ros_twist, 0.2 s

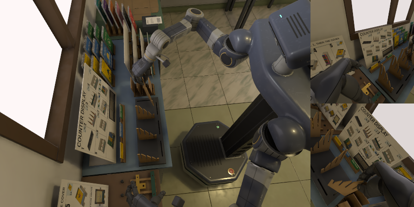R 512 -209 966, -2 1 -100, 92 39 -1, 0, tips 15 39 124, 23 53 125, 7 53 125, -9 40 60, -20 37 56. L 534 300 1004, -13 -55 -83, -93 35 -9, 96, tips 15 12 123, 21 -106 124, 4 -106 125, -13 -107 122, -28 -104 102. Base. Camera 502 367 1750, -4 -49 -87, -99 11 -1

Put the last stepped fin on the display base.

right_twist: {linear: {x: 0.017, y: 0.010, z: -0.004}, angular: {x: 0.04, y: -0.09, z: 0.69}}
right_gripper: {position: 0.000}
right_thumb: {thumb_x: 0.000, thumb_y: 0.000, thumb_z: 0.000}
right_index: {index_x: 0.000, index_y: 0.000, index_z: 0.000}
right_middle: {middle_x: 0.000, middle_y: 0.000, middle_z: 0.000}
right_ring: {ring_x: 0.000, ring_y: 0.000, ring_z: 0.000}
right_little: {little_x: 0.000, little_y: 0.000, little_z: 0.000}
left_twist: {linear: {x: 0.000, y: 0.000, z: 0.000}, angular: {x: 0.00, y: 0.00, z: 0.00}}
left_gripper: {position: 0.096}
left_thumb: {thumb_x: 0.000, thumb_y: 0.000, thumb_z: 0.000}
left_index: {index_x: 0.000, index_y: 0.000, index_z: 0.000}
left_middle: {middle_x: 0.000, middle_y: 0.000, middle_z: 0.000}
left_ring: {ring_x: 0.000, ring_y: 0.000, ring_z: 0.000}
left_little: {little_x: 0.000, little_y: 0.000, little_z: 0.000}
cmd_vel: {linear: {x: 0.000, y: 0.000}, angular: {z: 0.00}}
